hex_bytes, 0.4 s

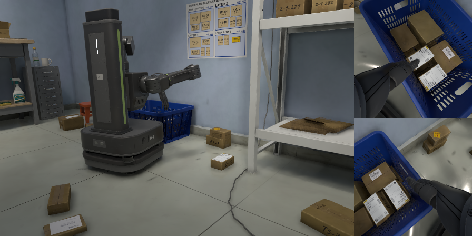R -147 336 2046, -53 64 55, 68 71 -18, 31, tips 58 74 72, 28 113 89, 5 122 93, -18 114 89, -40 96 77. L -254 338 2104, 72 64 -26, 44 -71 -55, 31, tips 58 -74 73, 28 -113 89, 5 -121 93, -18 -114 89, -40 -96 78. Base. Camera 673, -1 22 97, 100 3 0

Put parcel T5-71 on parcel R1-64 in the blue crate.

6819515A47C06FB7E29D280080080080080080080080080080080080080080080062192A8228857FC71A9EE800800800800800800800800800800800800800800800800800800
